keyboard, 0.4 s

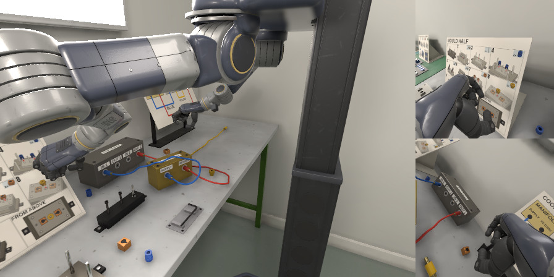R -119 326 997, -40 91 11, -92 -40 -5, 16, tips 17 25 107, 17 69 108, 6 44 74, -10 40 66, -22 39 60. L -392 306 548, -32 89 33, 87 14 47, 16, tips 18 -25 106, 17 -68 107, 6 -44 74, -10 -40 66, -21 -39 60. Base. Camera 1324, 0 36 93, 100 0 0

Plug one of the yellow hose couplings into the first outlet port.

R> d11 f48 s21 k7 e12 l6 x1 L> d10 r2 s6 k2 e13 j4 x1
